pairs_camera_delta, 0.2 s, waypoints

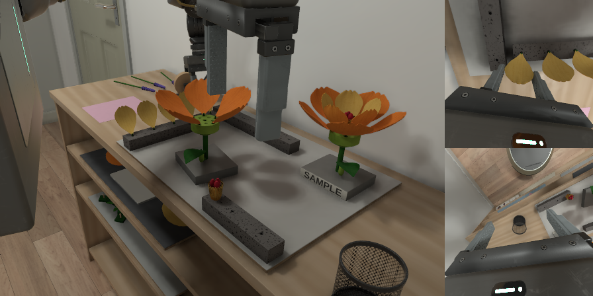R 16 -45 358, -1 88 47, -37 -44 82, 110. L -51 -169 1146, 8 96 28, -92 17 -34, 57. Base. Camera 1371, 1 -88 -47

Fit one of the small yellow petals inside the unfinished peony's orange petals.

R: position x=+0 y=+0 z=+0 | L: position x=-1 y=-2 z=+0 grip=-1 | base forward=+0 left=+0 turn_left=+0.0
